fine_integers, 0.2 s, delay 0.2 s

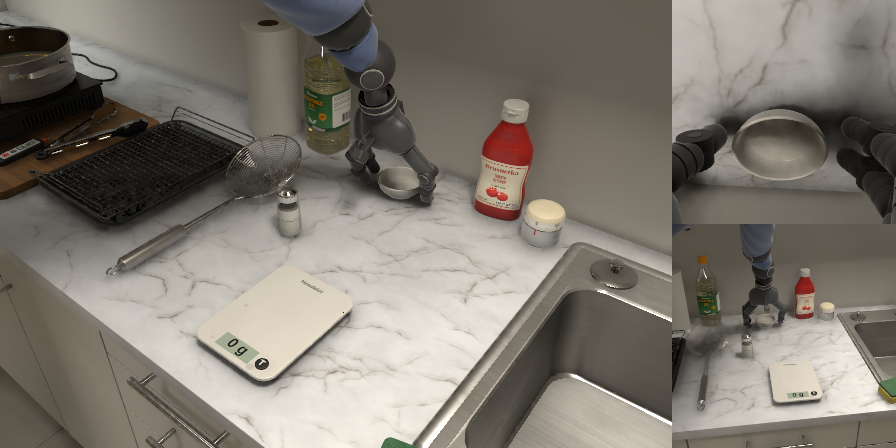R 951 -634 28, 35 0 -94, 0 100 0, 102, tips 0 -63 176, 15 62 178, -15 62 178. Camera 157 -1139 612, 63 51 -59, 63 -78 -1
95081,-63430,2809,36,27842,-22,10239,0,-6331,17632,1517,6151,17811,-1517,6164,17819

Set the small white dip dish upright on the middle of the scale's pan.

95135,-63462,2791,27,27844,-54,9101,0,-5731,17631,1517,5655,17811,-1517,5664,17819
